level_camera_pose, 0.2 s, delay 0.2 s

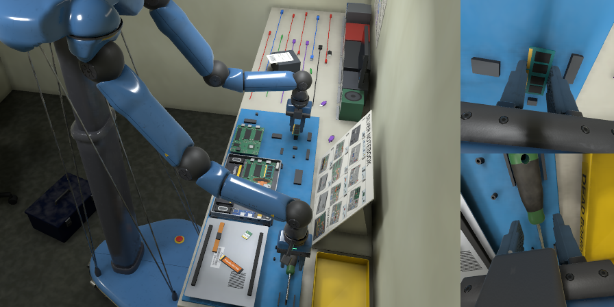R 171 1198 833, 0 100 0, 98 0 -20, 42. L 254 1207 1485, 0 100 0, 98 0 -20, 29. Base. Camera 1259, -1 67 74, 100 1 0
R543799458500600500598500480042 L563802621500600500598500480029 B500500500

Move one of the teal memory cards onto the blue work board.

L564808621500600500598500480021
